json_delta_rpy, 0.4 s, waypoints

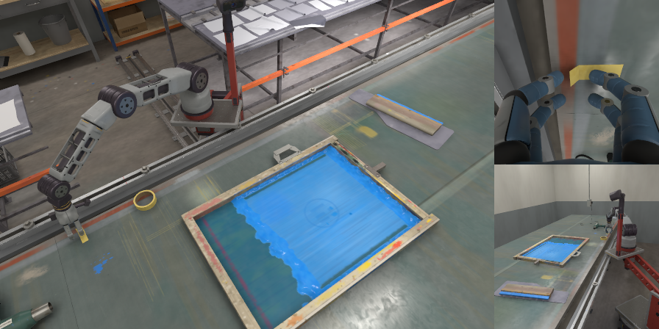R 1000 -357 22, 12 -13 -98, 71 70 -1, 32, tips 18 -24 146, 18 24 147, -18 24 146, -18 -24 147. Base. Camera 1556 472 1097, -66 -12 -74, -12 99 -6

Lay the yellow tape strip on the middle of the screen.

{"arm": {"position": {"x": 0.0, "y": 0.1, "z": 0.0}, "grip": 0.13, "thumb": {"thumb_x": 0.0, "thumb_y": 8.9, "thumb_z": 0.0}, "index": {"index_x": 0.0, "index_y": -8.3, "index_z": 0.0}, "middle": {"middle_x": 0.0, "middle_y": -6.8, "middle_z": 0.0}, "ring": {"ring_x": 0.0, "ring_y": 9.9, "ring_z": 0.0}}}
